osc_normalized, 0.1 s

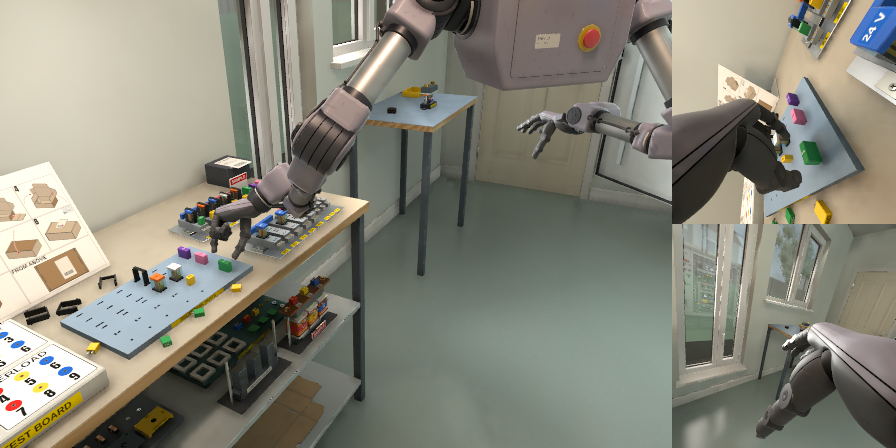R 316 -239 211, 45 38 -81, 89 -17 42, 96, tips 15 -12 123, 26 105 124, 5 106 125, -16 106 122, -40 102 103. L 170 666 72, -40 41 -82, -60 -79 -11, 30, tips 15 -15 124, 23 -77 126, 5 -44 74, -11 -40 66, -27 -38 59. Base. Camera -938 644 655, 88 -20 -44, -24 -97 -3

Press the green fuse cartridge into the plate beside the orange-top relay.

[0.000, 0.000, 0.000, 0.000, 0.000, 0.000, -1.00, 0.000, 0.000, 0.000, 0.000, 0.000, 0.000, 0.000, 0.000, 0.000, 0.000, 0.000, 0.000, 0.000, 0.000, 0.000, 0.000, 0.000, 0.000, 0.000, 0.000, 0.000, 0.38, 0.000, 0.000, 0.000, 0.000, 0.000, 0.000, 0.000, 0.000, 0.000, 0.000, 0.000, 0.000, 0.000, 0.000, 0.000, 0.000, 0.000, 0.000]
